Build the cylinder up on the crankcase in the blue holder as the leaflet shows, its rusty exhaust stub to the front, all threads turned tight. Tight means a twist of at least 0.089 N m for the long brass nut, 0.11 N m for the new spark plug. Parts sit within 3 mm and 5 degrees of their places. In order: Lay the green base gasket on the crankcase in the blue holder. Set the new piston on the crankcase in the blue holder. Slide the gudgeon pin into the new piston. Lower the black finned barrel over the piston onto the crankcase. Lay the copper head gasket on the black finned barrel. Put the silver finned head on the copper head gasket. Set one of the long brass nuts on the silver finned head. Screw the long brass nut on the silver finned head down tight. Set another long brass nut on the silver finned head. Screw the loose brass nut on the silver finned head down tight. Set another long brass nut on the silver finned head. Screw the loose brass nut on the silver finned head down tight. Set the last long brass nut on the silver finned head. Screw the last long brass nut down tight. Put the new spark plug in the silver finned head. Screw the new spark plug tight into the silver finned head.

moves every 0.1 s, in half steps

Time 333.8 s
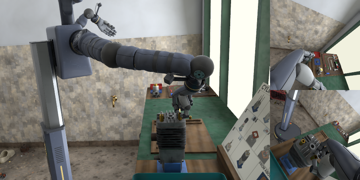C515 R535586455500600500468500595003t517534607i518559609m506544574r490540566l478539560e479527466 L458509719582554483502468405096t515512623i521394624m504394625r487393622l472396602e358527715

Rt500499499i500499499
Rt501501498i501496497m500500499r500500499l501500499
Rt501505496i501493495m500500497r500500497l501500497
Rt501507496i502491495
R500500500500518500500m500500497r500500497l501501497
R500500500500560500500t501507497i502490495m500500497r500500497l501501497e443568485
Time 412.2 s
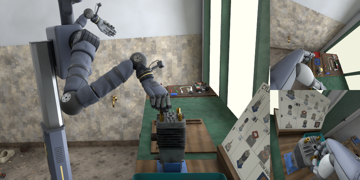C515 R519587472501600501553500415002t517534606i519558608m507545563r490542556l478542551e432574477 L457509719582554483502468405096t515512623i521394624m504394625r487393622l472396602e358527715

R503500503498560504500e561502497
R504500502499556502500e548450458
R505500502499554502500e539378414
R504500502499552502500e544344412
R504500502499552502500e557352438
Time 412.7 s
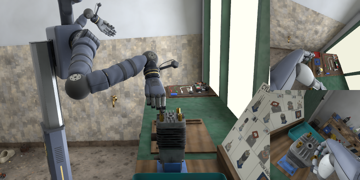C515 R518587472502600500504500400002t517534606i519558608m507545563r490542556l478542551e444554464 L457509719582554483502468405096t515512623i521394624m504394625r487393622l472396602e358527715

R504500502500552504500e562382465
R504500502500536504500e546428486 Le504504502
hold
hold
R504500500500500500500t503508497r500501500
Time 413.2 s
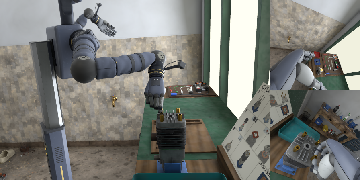C515 R518587473501600500483500401002t517534606i519558608m507545563r490542556l478542551e452538459 L457509719582554483502468405096t515512623i521394624m504394625r487393622l472396602e358527715

hold
Rt503507497i501492495
Rt501503499i500496498
R504500500499494502500t499500500i500501500r500499500
R504500500501462503500t499498500i500502500e471522502
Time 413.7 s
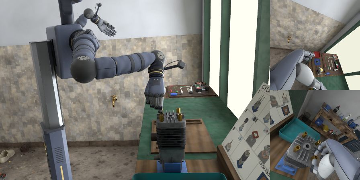C515 R519587473501600500487500401003t517534606i519559608m507545563r490543556l478542551e452538459 L457509719582554483502468405096t515512623i521394624m504394625r487393622l472396602e358527715

R503502499501420503500t500497500i500503500e424554507
R501502498500398500500t500495500i500504500e395572518
R499498497498396499500t500497500e393558524
R499498497498396499500i500503500m500499505r500499504l500498504e399534524
R501502498500392500500i499501499m500499506l500499503
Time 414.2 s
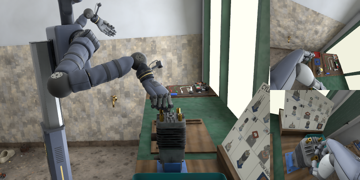C515 R519587472500600501572501430010t517529606i519564608m507544566r490541558l478541553e428551464 L457509719582554483502468405096t515512623i521394624m504394625r487393622l472396602e358527715

R503502499500392500500t501500500m500500506r500499507l501498506
R503500499498400499500m500500506r500499505l500500503
R503500499501408498500m500499505r500499505l500500503
R503500499501414498500r500500502l500500502e497504503
R503500499501414498500r500500502l501499503e523548513
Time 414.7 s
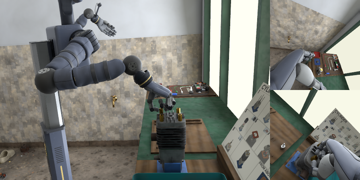C515 R520587472500600499600500504009t517529606i518564608m507543573r490540565l478540558e417547465 L458509719582554483502468405096t515512623i521394624m504394625r487393622l472396602e358527715

R504500502502410501500m500500501l501500501e549572518
R504500502500402500500l501499501e576572517
R504500502500394500500e588538505
R503500503500390500500
R501500503500388500500
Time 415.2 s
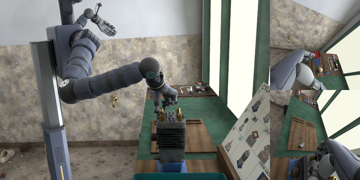C515 R521587473500600500548500588009t518529606i518564608m507543574r490540566l479539559e436558466 L458509719582554483502468405096t515512623i521394624m504394625r487393622l472396602e358527715

R499500502500388500500e585440473
R499498502498390499500
R499500502498390499500
R500500504500390500500e579442494
R498500504499390502500e570434497
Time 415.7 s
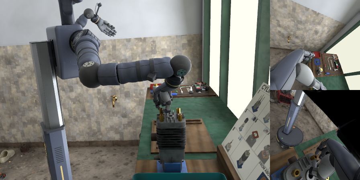C515 R520587473500600500448500585009t518529606i518564608m507543574r490540566l479539559e458543462 L458509719582554483502468405096t515512623i521394624m504394625r487393622l472396602e358527715

R497500501499406502500e555434499
R497500501500448500500
hold
hold
R501500498
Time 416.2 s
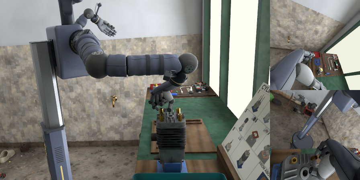C515 R520587473500600500423500564009t518529606i518564608m507543574r490540566l479539559e465535462 L458509719582554483502468405096t515512623i521394624m504394625r487393622l472396602e358527715

Rt500505500i500495500
hold
Ri501495500
hold
Rt500501500i500501500
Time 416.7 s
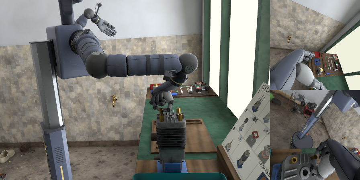C515 R520587473500600500423500564003t517534606i518560608m507543574r490540566l479539559e465535462 L458509719582554483502468405096t515512623i521394624m504394625r487393622l472396602e358527715

Rt500500499i500497498r500500499
Rt501503498i501494497m500500497r500500497l500500498
Rt501506496i502491495l500500497
R500498500500516500500m500500497r500500497l501500497
R501498498500558500500t501507497i502490496m500500497r500500497l501501497
R502498496500594500500t501505498i501493497m500500497r500500497e445538495
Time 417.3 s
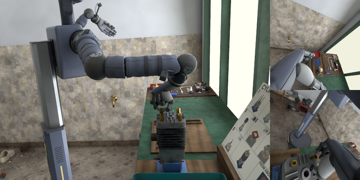C515 R520587474500600500437500577001t518535605i519559607m507543570r490540562l479539556e462538461 L458509719582555483502468405096t515512623i521394624m504394625r487393622l472396602e358527715

R502500496500606500500t500503499i500494498m500500497r500500497l500500498
R500500496500608500500t500505498i500493497m500500497r500500497l500500498
R500500496501608498500t500506497i501493496m500500497l500500498
R499500497500608500500t501507497i502492496m500500497r499501498l500501498e415564518
R499500497500608500500t501508496i502491495r499501498e420574532
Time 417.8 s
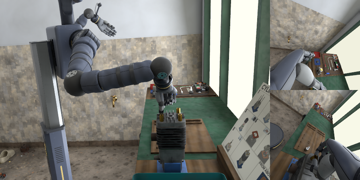C515 R520587473500600500532500595002t518534606i519558608m507543565r490540558l479540553e441552463 L458509719582554483502468405096t515512623i521394624m504394625r487393622l472396602e358527715

R499500497500608500500m500501498l500501499e426574541
R498500499498608499500r500501499l500501499
R497500501498608499500m500501499
R497500501500608500500
R497500503500608500500r500501499e469532530
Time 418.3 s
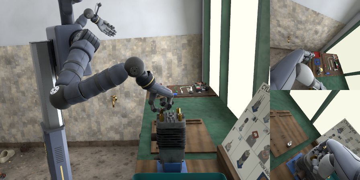C515 R520587471500600500598500522002t518534606i519558608m507545563r490541557l478541551e424566473 L458509719582554483502468405096t515512623i521394624m504394625r487393622l472396602e358527715

R498500504500608500500
R498500504499606502500
R500500504499602502500
R500500504499600502500e556516502
R502500505499604502500
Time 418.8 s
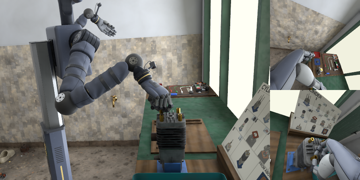C515 R519587472501600501573500431002t517534606i519558608m507545563r490542556l478541551e429574478 L457509719582554483502468405096t515512623i521394624m504394625r487393622l472396602e358527715

R502500505499596502500e586508500
R503500503499558502500
R504500502498520504500
R504500502
hold
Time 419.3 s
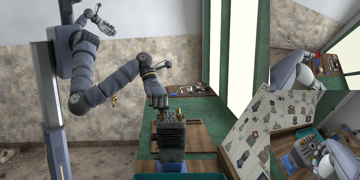C515 R519587472501600500534500406002t517534606i519558608m507545563r490542556l478541551e440575478 L457509719582554483502468405096t515512623i521394624m504394625r487393622l472396602e358527715

Rt502506497i501494496r500501500
Rt500502499i500498499r500501500
R504498502499486502500t500499500i500501500r500499500
R504500500501448503500t500497500i500502500r500499500
R504502500501412503500t501496500i500504500e428482489
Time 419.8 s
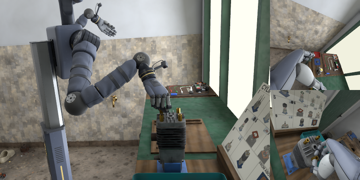C515 R520587472500600500557500418005t517532606i519560608m507545563r490542556l478541551e436574477 L458509719582555483502468405096t515512623i521394624m504394625r487393622l472396602e358527715

R501500498500398500500t500496500i500504500
R497498497500396500500t500497500 L499498497
R499500497500396500500t500499500i499503500m500499505r500500503l500500503
R503502499500396500500m500500506r500499504l500499503
R504502500500394500500i499501499m500500506r500499507l501498506
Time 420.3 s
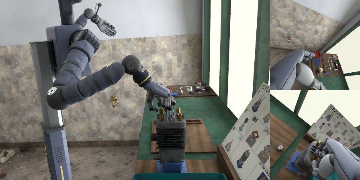C515 R520587472499600500600501501011t517529606i518565608m507544568r490541560l478541554e421566473 L458509719582554483502468405096t515512623i521394624m504394625r487393622l472396602e359527715

R506502501500394500500m500500506e530484483 L500500500
R504500502503396499500r500500504l500500503e554496487
R503500503503396499500m500500503l500500502
R501500503500396500500r500500502
R501500503500396500500
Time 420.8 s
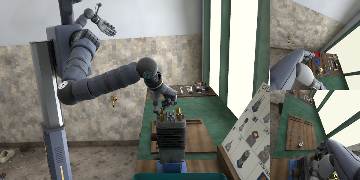C515 R520587472500600500555500583010t517529606i518565607m507544573r490541565l479539559e434560467 L458509719582554483502468405096t515512623i521394624m504394625r487393622l472396602e358527715

R501500503500396500500m499500501l500500501e579448472
R501500503500396500500
R499500502500396500500m500500501e580444484
R499498502500406500500
R499498502500444500500
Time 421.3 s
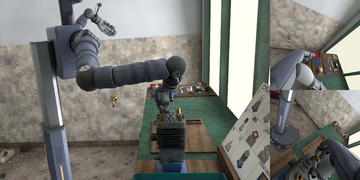C515 R520587473500600500468500595010t517529606i518565607m506544574r490541566l479539560e455546462 L458509719582554483502468405096t515512623i521394624m504394625r487393622l472396602e358527715

hold
R498500499500498500500
hold
hold
Rt501505500i501495500
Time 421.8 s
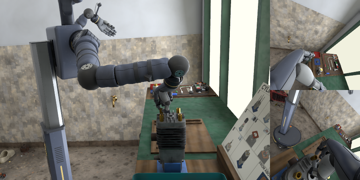C515 R520587473500600500465499594010t517529606i518565607m506544574r490541566l479539560e457545462 L458509719582554483502468405096t515512623i521394624m504394625r487393622l472396602e358527715

hold
Ri500495500
Ri500495500
Ri500498500
Rt500500499i500498499m500500499r500500499l500500499
Rt500504497i501495496m500500497r500500497l500500497
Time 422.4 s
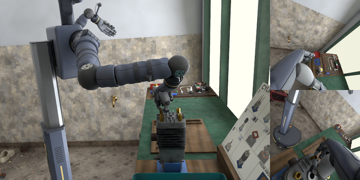C515 R520587473500600500466500594003t518533606i518559608m507544574r490541565l478539559e457545462 L458509719582554483502468405096t515512623i521394624m504394625r487393622l472396602e358527715

Rt501507496i502492495l501500497 L500500500
R500500500500510500500m500500497r500500497
R501500498498546499500t501508497i502491496m500500497r500500497l501501498
R501500498498582499500m500500497l500500498e438538505
R499500497500598500500i501491496m500500497r500500497l500500498
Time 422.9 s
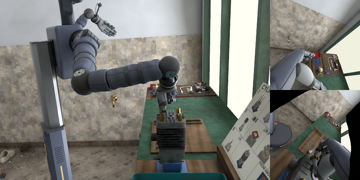C515 R521587473500600500507500600002t518534606i520558607m507544569r491540561l479540555e450550463 L458509719582554483502468405096t515512623i521394624m504394625r487393622l472396602e358527715

R497502497500602500500m500500497l500500498
R497502497500602500500m500500497r499500497l500501498e417542519
R498502499500602500500
R498502499500602500500m500500497r500501498l500501498
R497502501498602499500
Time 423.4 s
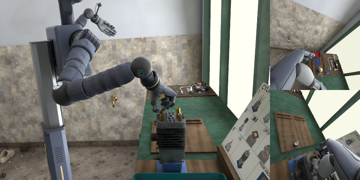C515 R520587472499600500586500552002t518534606i519558608m507544564r490541557l478541552e429561468 L458509719582554483502468405096t515512623i521394624m504394625r487393622l472396602e358527715

R497502501498602499500
R497502503500600500500m500501499r499501499l500501499
R498502504500600500500
R498502504500602500500
R498502504498602499500
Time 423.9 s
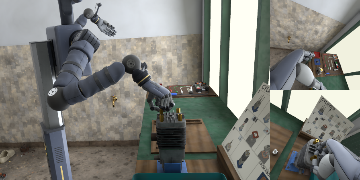C515 R519587471500600501592500460002t517534606i519558608m507545563r490542556l478542551e421567474 L457509719582554483502468405096t515512623i521394624m504394625r487393622l472396602e358527715

R500502504497602501500
R502502505499602502500
R502502505499592502500
R503500503499556502500
hold
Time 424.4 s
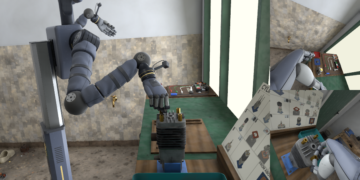C515 R519587472501600500542500409003t516534606i519558608m507545563r490542556l478542551e437573476 L458509719582554483502468405096t515512623i521394624m504394625r487393622l472396602e358527715

hold
Rt503508496r500501500
R504504502t502504498i501496498
R504504502499490502500t500499500i500501500r500499500
R505504502499458502500t500498500i500502500r500499500
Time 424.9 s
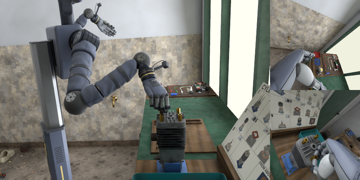C515 R519587472500600500548500412004t516533606i519559608m507545563r490542556l478542551e436573476 L457509719582554483502468405096t515512623i521394624m504394625r487393622l472396602e358527715

R504504500499426502500t500496501i500503500
R501502498500410500500t500496501i499504500
R501500498500408500500t500497500e440470488
R499500497500408500500t500500499i499502500m500499503r500499502l500499502
R501500498500408500500t501501500m500499506r500499503l500499503e474472486 L503500499
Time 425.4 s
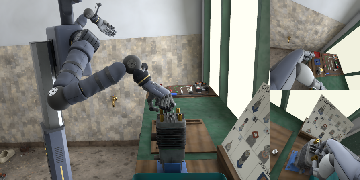C515 R519587472499600500597501476009t516530606i518563608m507544565r490541557l478541552e422567474 L457509719582554483502468405096t515512623i521394624m504394625r487393622l472396602e358527715

R503500499501408498500m500500506r500499507l501498506e502494496
R504500500503414499500m500500506l501499504
R504500502501444498500t501500500m500500505r500500504l500500503 L499500502
R502500501m500499504r500500502l500500502 L497500501
Rm500500502r500500502
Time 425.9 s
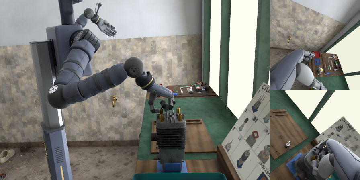C515 R520587472501600500596499526009t517530607i518564608m507543573r490540564l478540558e423564472 L458509719582554483502468405096t515512623i521394624m504394625r487393622l472396602e358527715

Rr500500502
Rm500500501l501500501
hold
Rt500505500i501495500l501499501
Rl500499501
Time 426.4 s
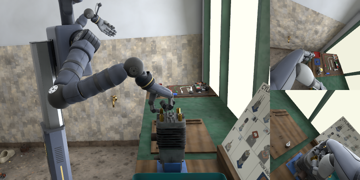C515 R520587472500600500597500526006t518532607i518561608m507543574r490540566l479539559e423564472 L458509719582554483502468405096t515512623i521394624m504394625r487393622l472396602e358527715

Rt500501500i501495500
Rt500498500i500495500
Ri500497500
Rt501508496i501492495m500500499r500500499l500500499
Rt502519490i503485489m500500497r500500497l501500497
